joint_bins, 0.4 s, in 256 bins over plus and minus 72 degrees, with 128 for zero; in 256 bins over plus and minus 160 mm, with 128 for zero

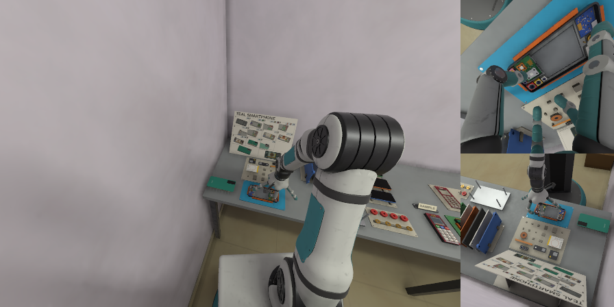R joints 10 20 127 -3 23 9, 505 -82 44, 16 -5 -99, 95 -28 17, 66, tips 0 -40 146, 110 -36 131, 24 33 146, -24 34 146, -110 -36 132. Torso joints 632. Base. Camera 24 184 779, 73 -2 -69, -3 -100 0

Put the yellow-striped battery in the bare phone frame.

128 128 128 128 128 128 102 128 128 127 126 129 130 127 127 127 129 127 127 129 129 130 128 128 128 128
